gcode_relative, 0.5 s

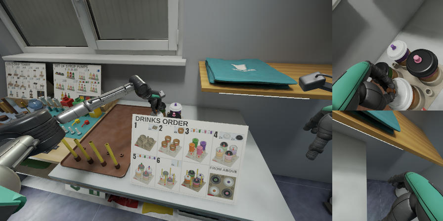R 426 -284 295, 0 0 -100, 89 -46 0, 96, tips 15 -12 123, 21 106 124, 4 106 125, -13 107 122, -28 104 102. L 630 233 157, 0 6 -100, -97 22 1, 4, tips 15 -36 124, 24 -53 125, 6 -57 126, -10 -43 56, -22 -42 51. Base. Camera 124 24 554, 77 23 -59, 27 -96 -2

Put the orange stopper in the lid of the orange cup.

T2 G91 G1 X1.0 Y1.3 Z-7.9 A0.0 B0.0 C0.0 S0.0
T2 M100 (thumb) 1.0 -1.2 -0.5
T2 M100 (middle) 0.2 0.6 -1.0
